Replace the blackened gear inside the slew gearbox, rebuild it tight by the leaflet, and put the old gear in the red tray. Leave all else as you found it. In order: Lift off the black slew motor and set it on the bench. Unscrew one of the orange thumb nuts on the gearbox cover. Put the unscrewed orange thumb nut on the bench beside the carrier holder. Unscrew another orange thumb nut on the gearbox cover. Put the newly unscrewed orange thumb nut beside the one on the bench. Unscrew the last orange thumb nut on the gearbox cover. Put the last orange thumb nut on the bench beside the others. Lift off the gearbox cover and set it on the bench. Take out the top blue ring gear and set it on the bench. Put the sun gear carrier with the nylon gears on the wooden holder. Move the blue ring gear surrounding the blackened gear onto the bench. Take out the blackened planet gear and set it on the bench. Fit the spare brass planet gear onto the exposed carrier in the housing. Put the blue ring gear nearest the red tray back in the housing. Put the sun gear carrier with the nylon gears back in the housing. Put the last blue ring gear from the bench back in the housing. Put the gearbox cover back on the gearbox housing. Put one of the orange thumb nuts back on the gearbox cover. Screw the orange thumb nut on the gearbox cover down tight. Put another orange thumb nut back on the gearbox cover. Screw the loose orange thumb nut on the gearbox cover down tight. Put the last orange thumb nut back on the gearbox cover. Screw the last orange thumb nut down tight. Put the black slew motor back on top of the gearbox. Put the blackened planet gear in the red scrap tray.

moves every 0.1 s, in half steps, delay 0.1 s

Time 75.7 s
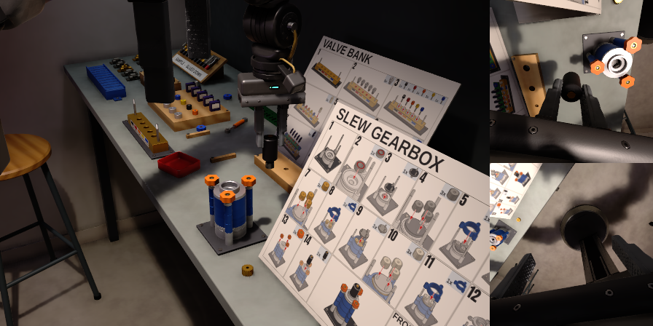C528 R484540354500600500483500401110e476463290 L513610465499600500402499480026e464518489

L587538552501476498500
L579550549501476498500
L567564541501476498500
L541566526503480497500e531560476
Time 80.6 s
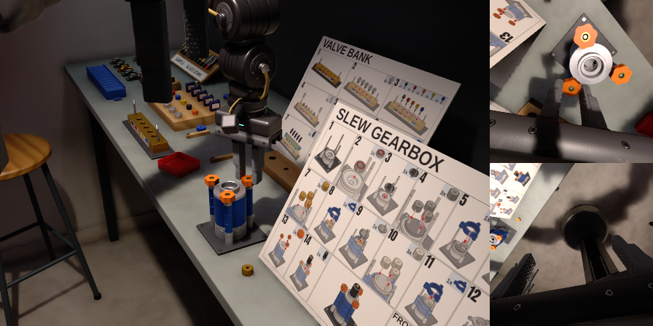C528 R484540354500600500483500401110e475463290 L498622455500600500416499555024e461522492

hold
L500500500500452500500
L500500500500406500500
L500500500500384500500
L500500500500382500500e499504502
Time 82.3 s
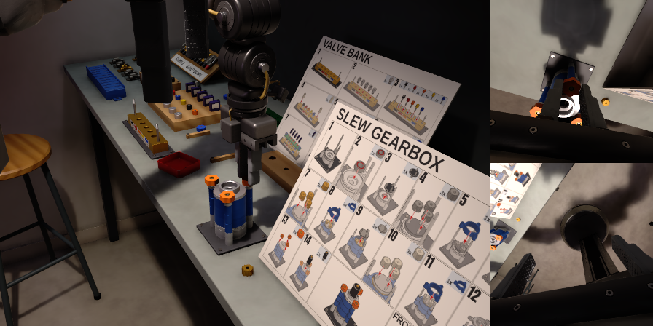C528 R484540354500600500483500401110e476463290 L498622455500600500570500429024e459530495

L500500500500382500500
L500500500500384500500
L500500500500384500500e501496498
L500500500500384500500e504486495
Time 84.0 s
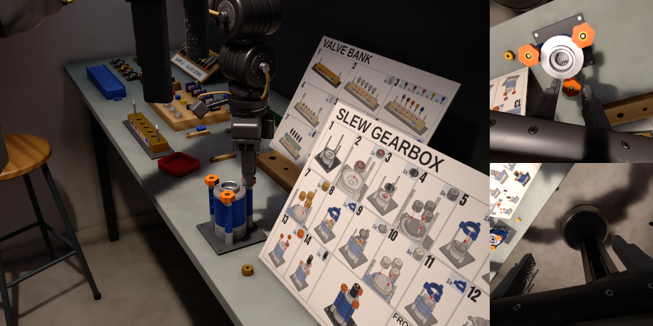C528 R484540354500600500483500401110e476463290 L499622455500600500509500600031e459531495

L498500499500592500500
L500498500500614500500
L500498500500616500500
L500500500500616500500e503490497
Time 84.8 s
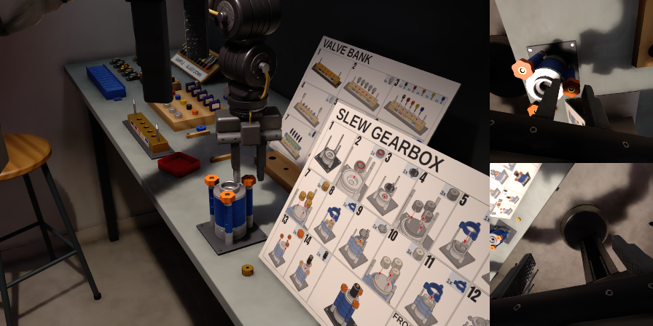C528 R484540354500600500483500401110e476463290 L498622455500600500600500492031e460528494

L500498500500618500500
L498500499500616500500
L500500500500618500500e503490497
L500500500500616500500
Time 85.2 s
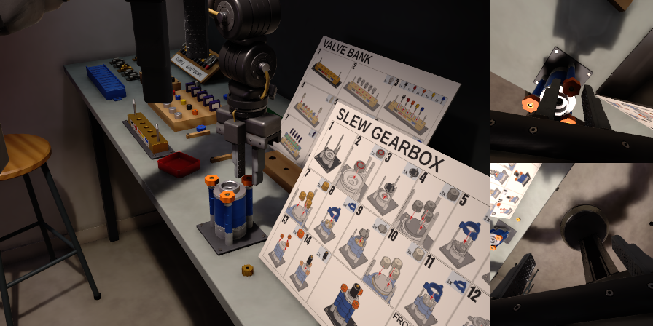C528 R484540354500600500483500401110e476463290 L498622455499600500560500420031e460526494

L500498500500616500500
L498500499500616500500e501490498
L500500500500618500500
L500500500500616500500
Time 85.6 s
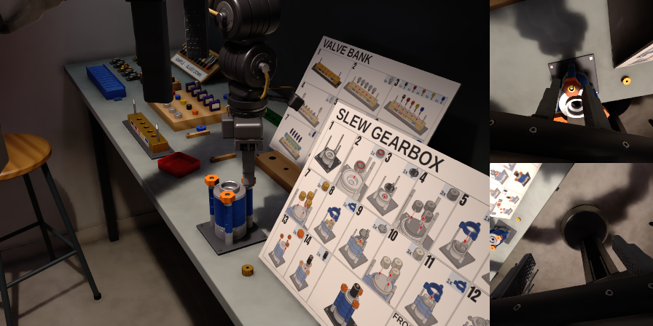C528 R484540354500600500483500401110e476463290 L498622455500600500480500402031e461524493

L500500500500616500500e503490497
L500498500498614499500
L498498499500614500500
L498500499500616500500e497510503
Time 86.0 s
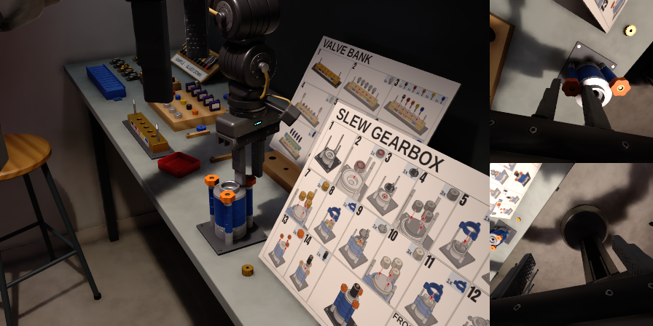C528 R484540354500600500483500401110e476463290 L498622455500600500415500448031e461523493

L500500500500616500500
L500500500500614500500
L500500500500614500500
L500500500500598500500e504490495
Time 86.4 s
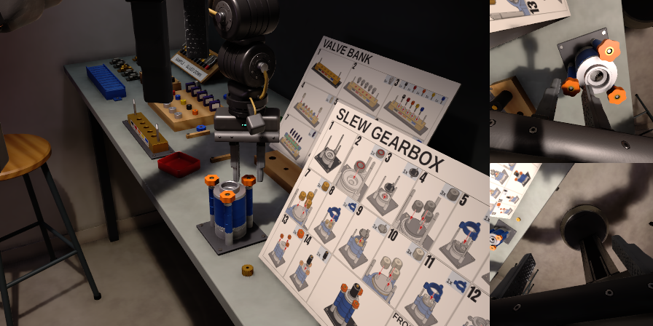C528 R484540354500600500483500401110e476463290 L498622455500600500404500529031e460524493

L500500500500574500468
L500498500500542500500
hold
hold
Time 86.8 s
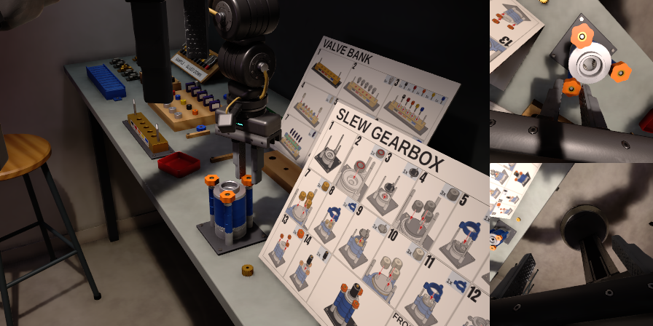C528 R484540354500600500483500401110e476462290 L498622455500600500420500560024e461522493

hold
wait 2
L500500500500454500500
L500500500500408500500
L500500500500384500500e500506500
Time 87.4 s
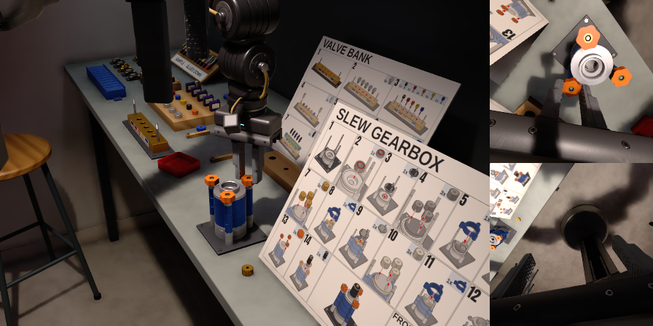C528 R484540354500600500483500401110e476462290 L498622455500600500405500531024e460523493

L500500500500386500500
L500500500500382500500
L498500499500384500500
L498500499500384500500e499508502
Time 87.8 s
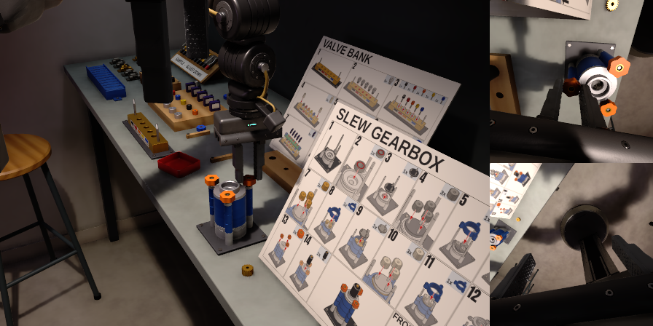C528 R484540354500600500483500401110e476463290 L498622455500600500413500451024e460525493

L498500499500384500500
L498500499500384500500
L498500499500382500500e500502500
L498500499500384500500
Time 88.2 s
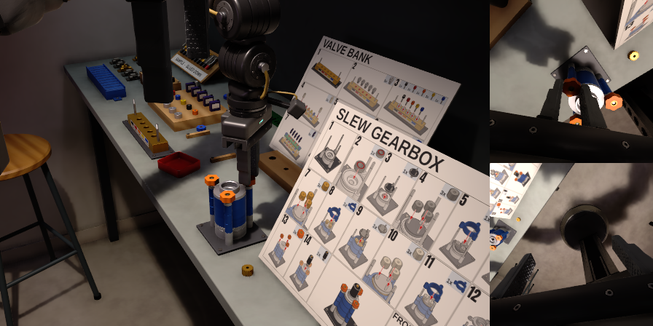C528 R484540354500600500483500401110e475463290 L498622455500600500478500402024e460526494

L498500499500384500500
L498500499500384500500
L498500499500384500500
L498500499500384500500e499508502
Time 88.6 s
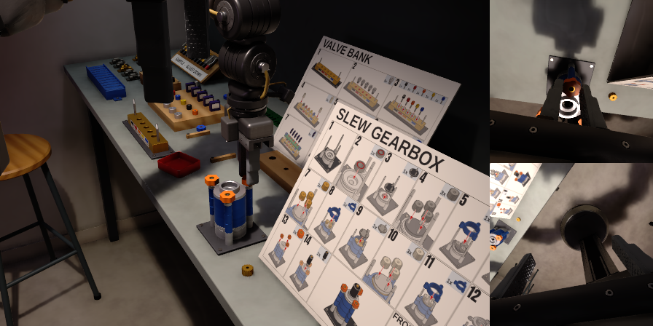C528 R484540354500600500483500401110e475463290 L498622455500600500558500418024e459528494

L498500499500384500500
L498500499500382500500
L498500499500382500500e500506500
L498500499500384500500
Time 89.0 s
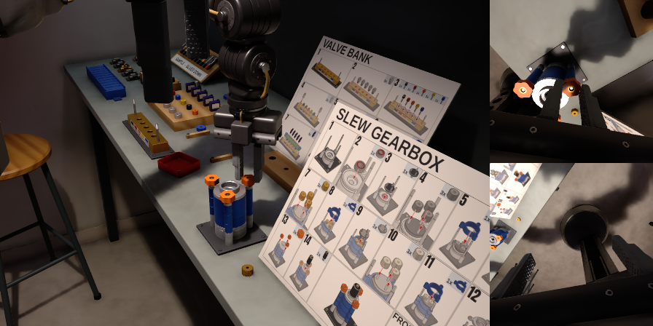C528 R484540354500600500483500401110e475463290 L498622455500600500599500488024e459530495

L500500500500384500500e501494498
L500500500500384500500e503488497
L500500500500386500500
L500500500500384500500
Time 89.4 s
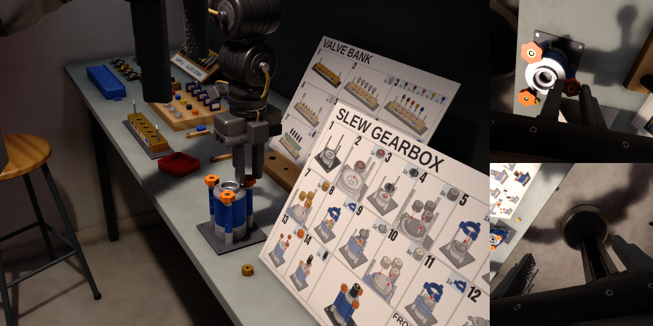C528 R484540354500600500483500401110e475463290 L498621455499600500576500565024e459529494

L500500500500386500500e499504502
L500500500500402500500
L500500500500426500510
L500500500500458500507
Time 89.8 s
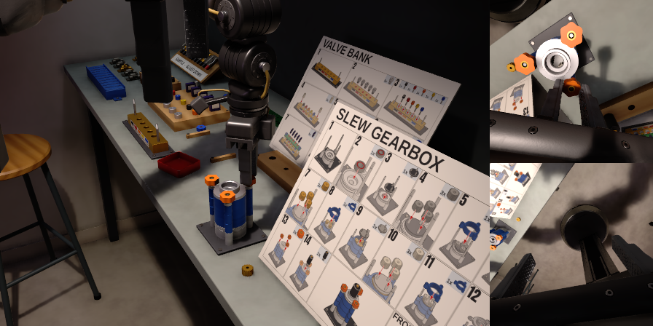C528 R484540354500600500483500401110e476463290 L498621455499600500517500599024e459530495

L500500500500482500500
hold
hold
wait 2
L498500499501548498500
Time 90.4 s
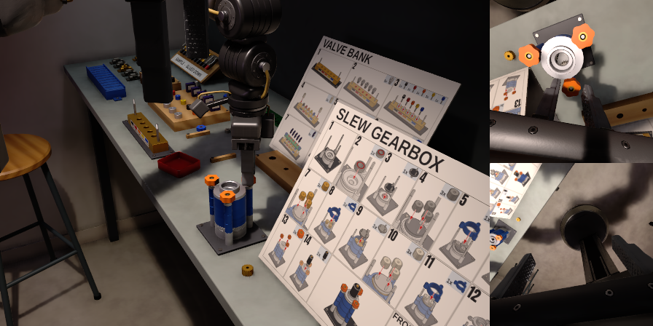C528 R484540354500600500483500401110e476463290 L498621455499600500509500600031e459530495

L498500499501594498500e501490498
L500498500500616500500
L500498500500616500500
L500500500500614500500
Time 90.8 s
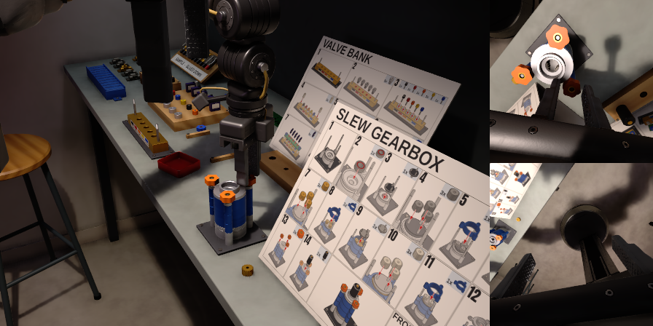C528 R484540354500600500483500401110e476463290 L498621455500600500566500575031e459529495

L500500500500616500500e501488498
L500500500500618500500
L500498500500618500500
L498500499500616500500
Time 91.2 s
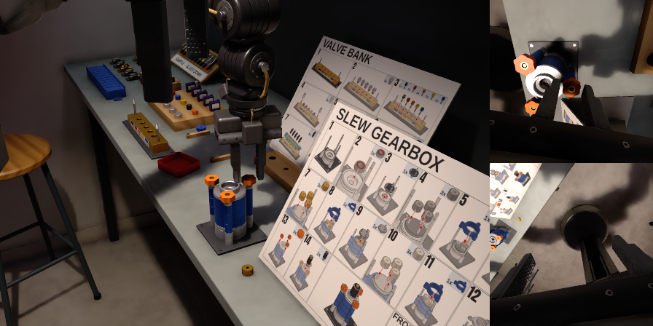C528 R484540354500600500483500401110e476463290 L498621455500600500600500501031e459527494

L500500500500616500500e504488495
L500500500500616500500
L500498500501616498500
L498500499501616498500
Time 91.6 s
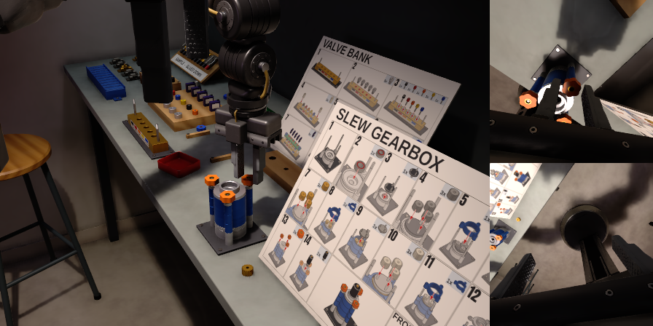C528 R484540354500600500483500401110e476463290 L498621455500600500568500427031e460526494

L500500500500616500500e503490497
L500500500500618500500
L500498500500618500500
L500500500500616500500e503490497
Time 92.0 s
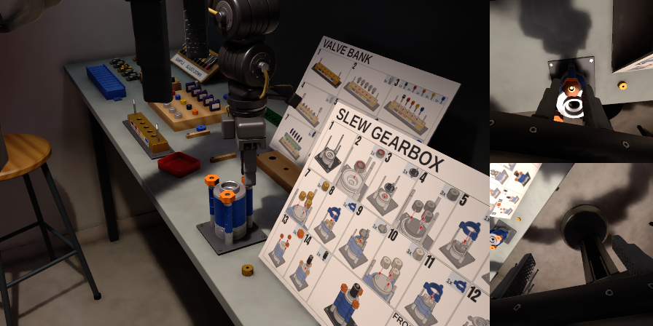C528 R484540354500600500483500401110e476463290 L498621455500600500491500400031e460524493

L500500500500616500500
L501500498500616500500
L500500500500616500500e499508502
L500498500500618500500
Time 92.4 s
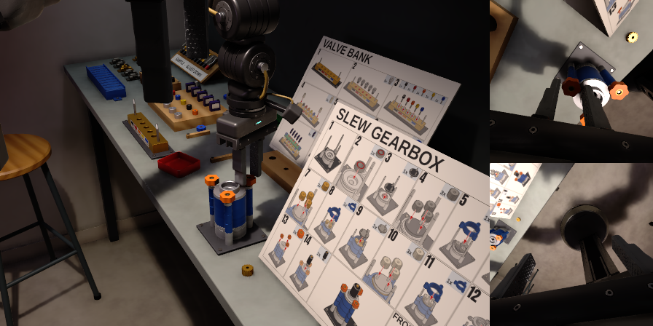C528 R484540354500600500483500401110e476463290 L498622455500600500420500440031e461523493

L499500502500616500500
L498500499500616500500
L498500499500614500500
L501498498500606500500e504488495
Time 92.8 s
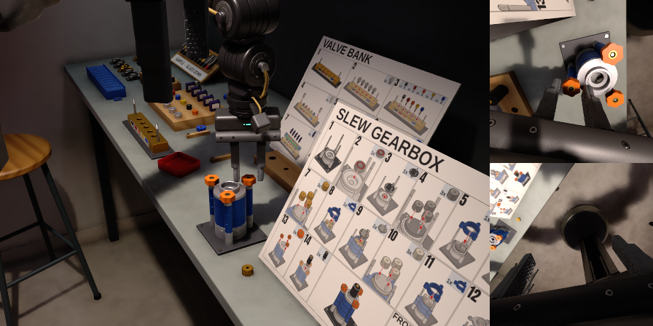C528 R484540354500600500483500401110e476463290 L498622455500600500402500519031e460523493

L500498500500588500469
L500500500500554500500
hold
L500500500
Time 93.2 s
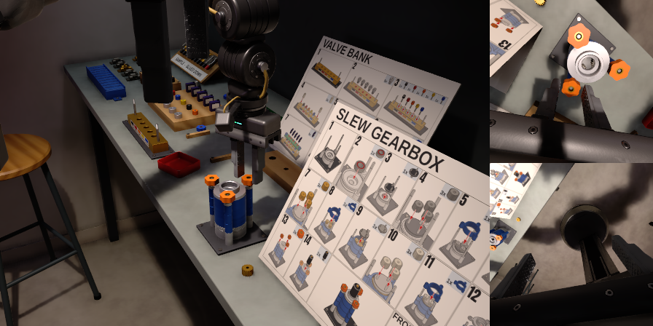C528 R484540354500600500483500401110e476462290 L498621455500600500424500566025e461522492

hold
hold
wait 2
L500500500500452500500
L500500500500406500500
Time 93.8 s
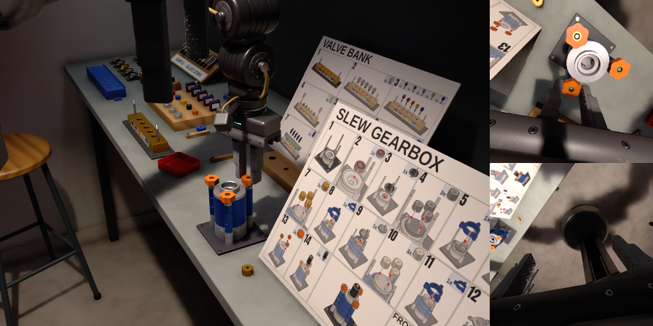C528 R484540354500600500483500401110e476462290 L498621455500600500417500556024e461522493

L500500500500386500500e499508502
L500500500500386500500
L500500500500382500500
L499500502500382500500e499506502
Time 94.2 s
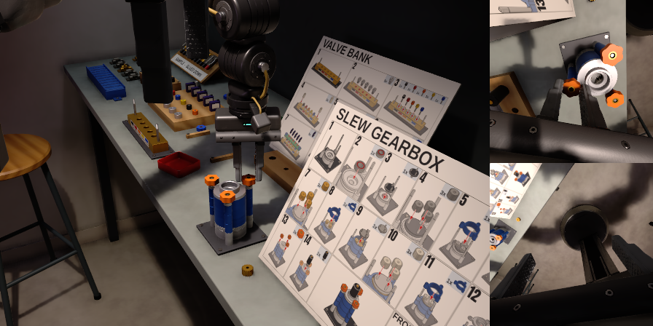C528 R484540354500600500483500401110e476463290 L498621455500600500403500477024e460524493

L499500502500384500500
L497500500500384500500
L497500500500382500500
L497500500500384500500e500504500
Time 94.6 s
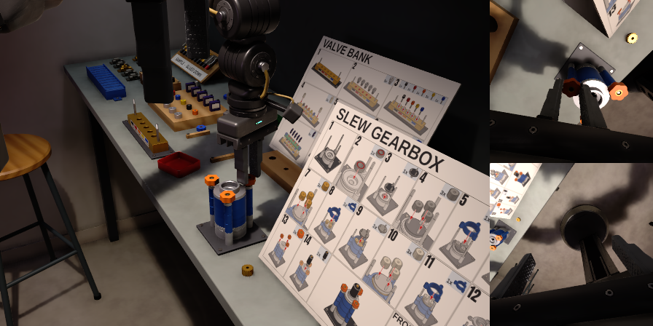C528 R484540354500600500483500401110e476463290 L499621455500600500451500413024e460526494

L498500499500382500500
L498500499500386500500
L498500499500384500500
L498500499500384500500e499506502
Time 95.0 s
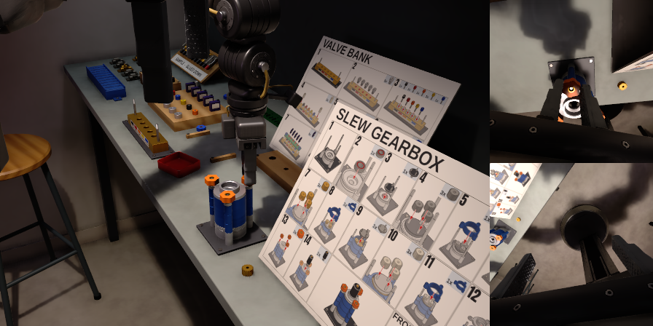C528 R484540354500600500483500401110e476463290 L499621455500600500533500406024e459527494

L498500499500384500500
L498500499500384500500
L498500499500382500500
L498500499498382499500e497502503
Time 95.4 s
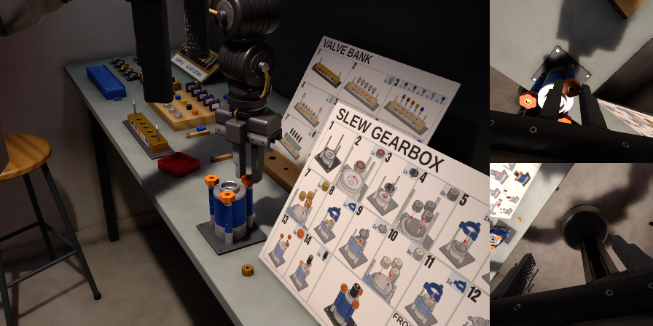C528 R484540354500600500483500401110e476463290 L498621456500600501592500461024e459529494

L498500499498384499500
L498500499500384500500
L498500499500384500500e499498502
L500500497498384499500e500486497
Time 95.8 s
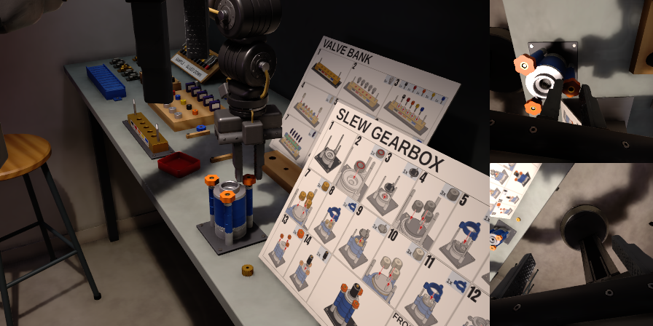C528 R484540354500600500483500401110e476462290 L498621456500600501590500543024e459529495

L500500497498386499500
L500500497500386500500
L500500497500396500500
L501500498500412500510
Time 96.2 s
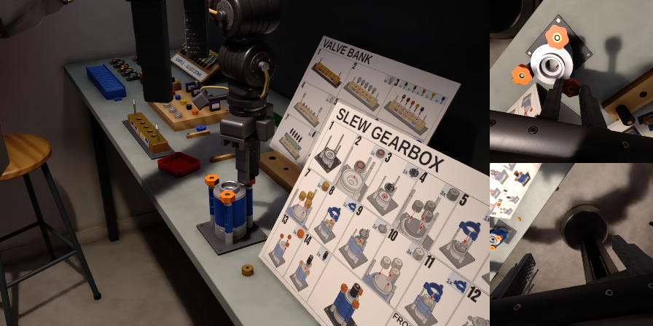C528 R484540354500600500483500401110e475463290 L498621455500600500534500594024e459529494

L501500498500444500507
hold
hold
L500500500
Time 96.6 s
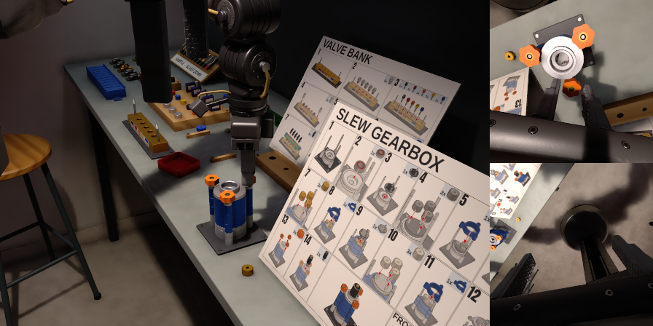C528 R484540354500600500483500401110e475463290 L498621455499600500509500600031e459530495

hold
hold
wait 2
L500498500500546500500e501492498
L500500500500592500500
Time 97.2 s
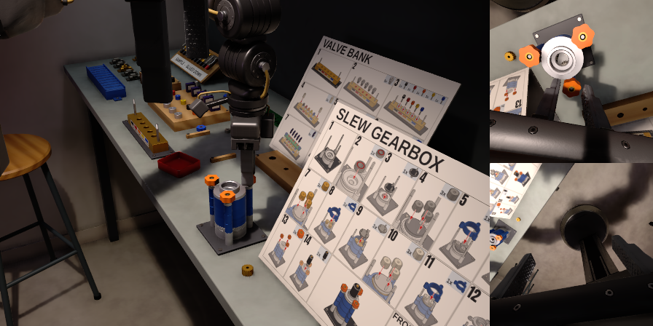C528 R484540354500600500483500401110e475463290 L498621455499600500512500599031e459530495

L500500500500614500500e503486497
L498500499500616500500
L500498500500616500500
L500500500500616500500
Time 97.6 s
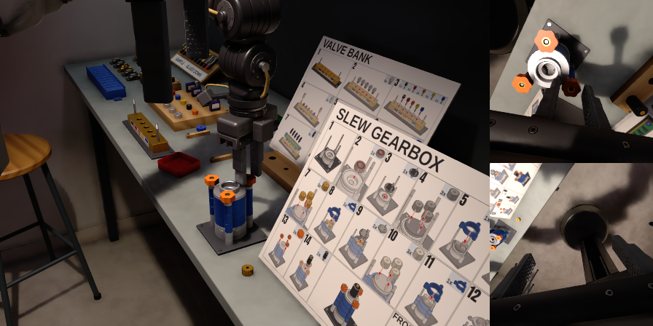C528 R484540354500600500483500401110e475463290 L498621455500600500580500560031e459528494

L500500500500618500500e501490498
L500500500500616500500
L500500500500616500500
L500500500500616500500e501490498
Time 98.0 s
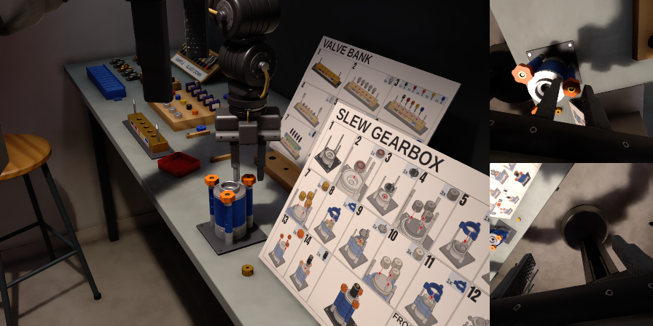C528 R484540354500600500483500401110e475463290 L498621455500600500598500480031e460527494

L498500499500614500500
L498498499500616500500
L500500500500618500500
L500500500500616500500e503490497
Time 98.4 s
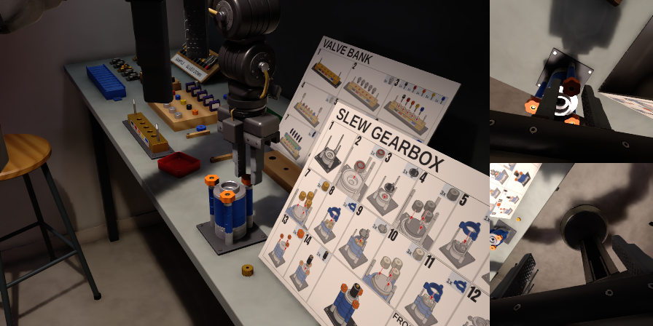C528 R484540354500600500483500401110e476463290 L498621455500600500551500414031e460525493

L500500500500616500500
L500498500500616500500
L500500500500618500500e501490498
L500500500500616500500
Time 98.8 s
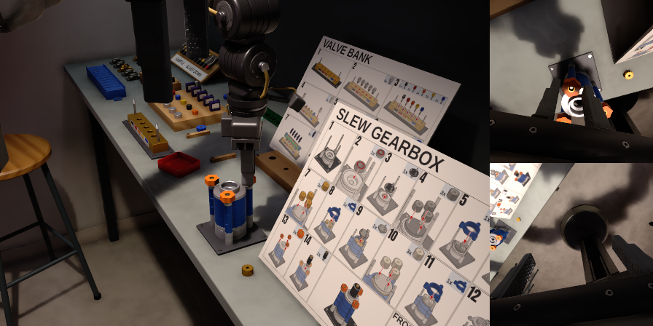C528 R484540354500600500483500401110e476463290 L498621455500600500471500404031e461523493

L500500500500616500500e499504502
L500500500500614500500
L500500500500616500500
L500498500500616500500
